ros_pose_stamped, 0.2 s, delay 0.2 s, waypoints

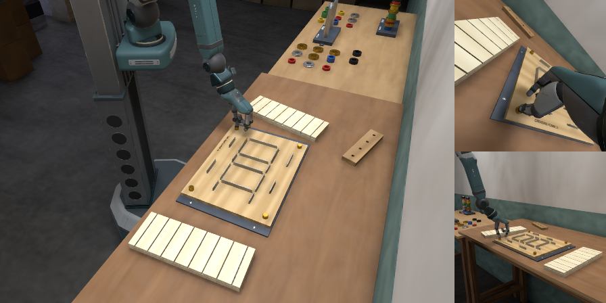R 406 -297 44, -1 2 -100, 73 -68 -2, 12, tips 14 28 125, 15 66 126, 7 44 74. Base. Camera 336 -1250 769, 2 75 -66, 100 -2 0
pose: {position: {x: 0.4064, y: -0.2967, z: 0.0439}, orientation: {x: -0.916, y: -0.400, z: 0.002, w: 0.009}}
gripper: {position: 0.0124}
thumb: {thumb_x: 0.0145, thumb_y: 0.0276, thumb_z: 0.1246}
index: {index_x: 0.0150, index_y: 0.0662, index_z: 0.1256}
middle: {middle_x: 0.0066, middle_y: 0.0438, middle_z: 0.0744}
base: {forward: 0.0000, left: 0.0000, turn_left: 0.000}

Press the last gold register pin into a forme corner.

pose: {position: {x: 0.4043, y: -0.2967, z: 0.0474}, orientation: {x: -0.917, y: -0.400, z: 0.001, w: -0.002}}
gripper: {position: 0.0112}
thumb: {thumb_x: 0.0155, thumb_y: 0.0286, thumb_z: 0.1247}
index: {index_x: 0.0150, index_y: 0.0651, index_z: 0.1255}
middle: {middle_x: 0.0065, middle_y: 0.0437, middle_z: 0.0740}
